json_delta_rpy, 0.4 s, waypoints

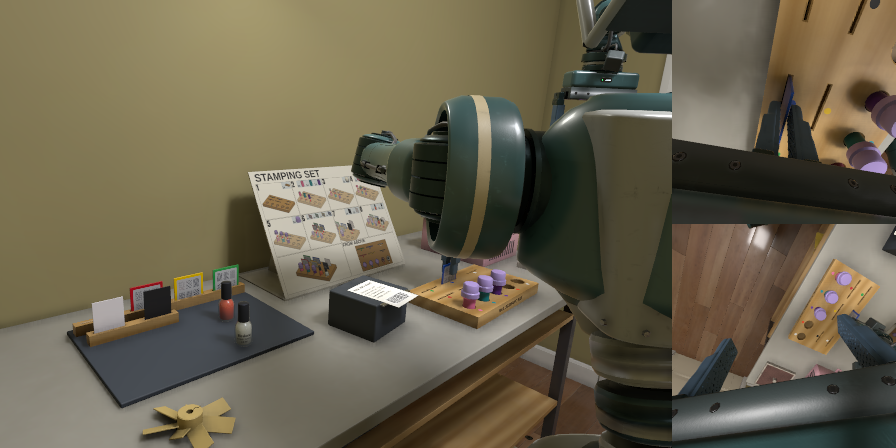R 411 -69 379, 0 0 -100, 0 100 0, 110. L 578 124 61, 0 0 -100, -64 -77 0, 10. Base. Camera -482 317 414, 97 8 -24, 9 -99 5

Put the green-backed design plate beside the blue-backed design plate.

{"right": {"position": {"x": -0.3, "y": 0.2, "z": -0.2}}, "left": {"position": {"x": -0.1, "y": 0.0, "z": 8.0}, "grip": 0.12}}
